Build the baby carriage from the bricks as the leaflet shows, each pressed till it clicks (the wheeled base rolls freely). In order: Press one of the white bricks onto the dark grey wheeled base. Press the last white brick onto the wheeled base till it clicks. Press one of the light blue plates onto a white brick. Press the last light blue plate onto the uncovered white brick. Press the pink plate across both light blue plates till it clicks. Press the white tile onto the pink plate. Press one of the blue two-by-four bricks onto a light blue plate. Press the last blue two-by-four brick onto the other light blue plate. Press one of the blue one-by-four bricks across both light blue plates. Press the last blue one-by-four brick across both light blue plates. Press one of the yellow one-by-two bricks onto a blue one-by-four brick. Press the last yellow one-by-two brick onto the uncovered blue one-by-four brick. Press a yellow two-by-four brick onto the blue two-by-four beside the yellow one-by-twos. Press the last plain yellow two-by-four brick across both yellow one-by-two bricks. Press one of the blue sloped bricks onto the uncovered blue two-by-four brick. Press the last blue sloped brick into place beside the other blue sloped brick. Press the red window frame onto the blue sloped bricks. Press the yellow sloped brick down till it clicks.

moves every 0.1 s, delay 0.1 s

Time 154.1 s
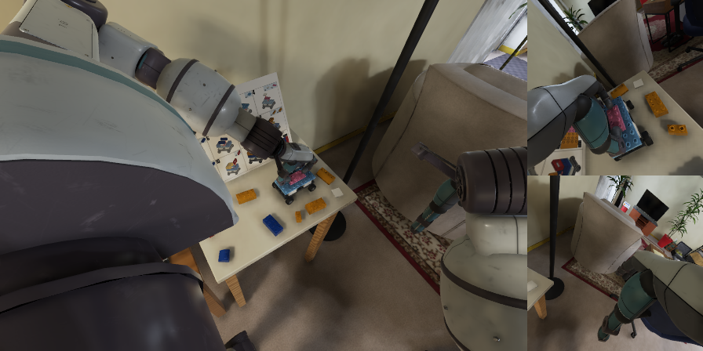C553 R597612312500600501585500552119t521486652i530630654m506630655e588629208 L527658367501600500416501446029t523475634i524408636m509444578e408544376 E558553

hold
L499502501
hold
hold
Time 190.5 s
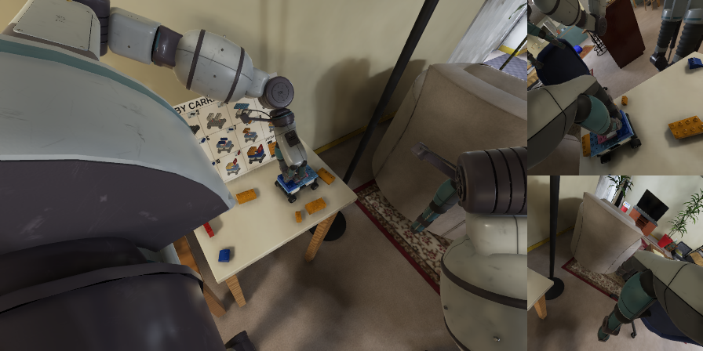C553 R597612312500600501585500552119t521486652i530630654m506630655e588629208 L520650362500600500446500584000t522451654i530435655m506435655e411543377 E558553

L500503500t501487495i500509496m500504498
L499504500t501488496
L499505500t500497499i499503499m500499500
L500506500
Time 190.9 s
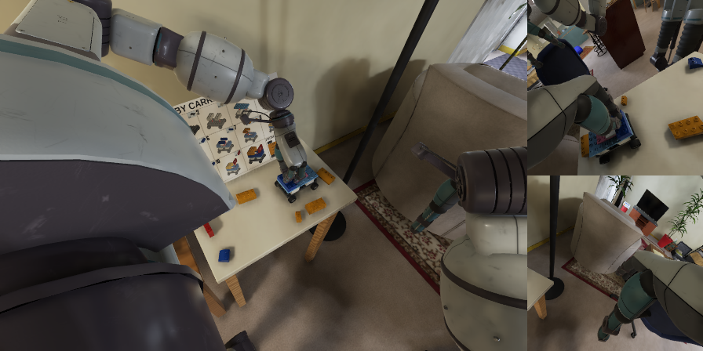C553 R597612312500600501585500552119t521486652i530630654m506630655e588629208 L520650362500600499446501584000t521449653i530436654m506438653e412544378 E558553

L500508501t500498499i500501499
L499511501t502490496i500506497m500502499
L499515501t503481493i499512495m501505498
L499517500t504478492i499516494m501506497
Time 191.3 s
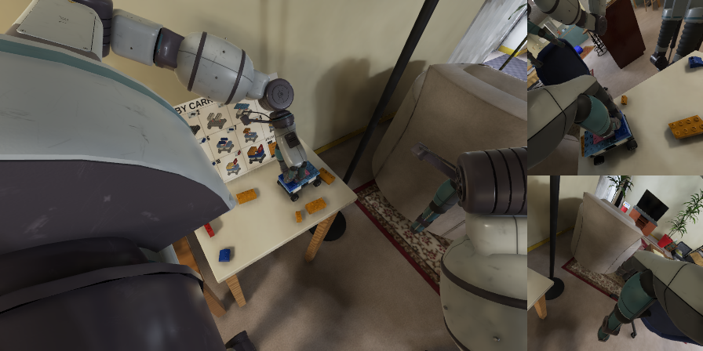C553 R597612312500600501585500552119t521486652i530630654m506630655e589629209 L520651362500600500446500584000t520448652i530436654m506438653e412544378 E558553

L501515500
Lt504480492
hold
hold
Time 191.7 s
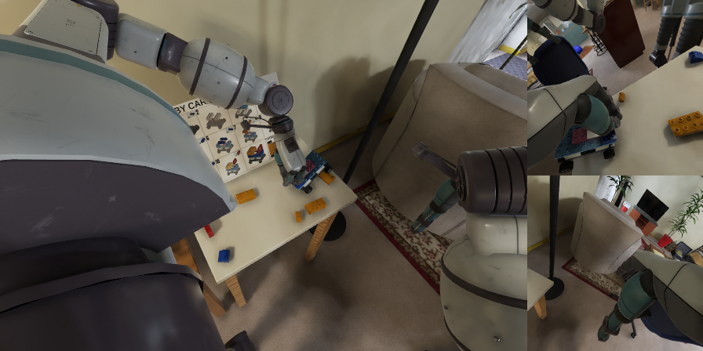C553 R597612312500600501585500552119t521486652i530630654m506630655e588629208 L520656362500600499446501584000t521447652i531436655m506438653e413545378 E558553

hold
hold
Li499514494
Lt502488495i499509496m500502499
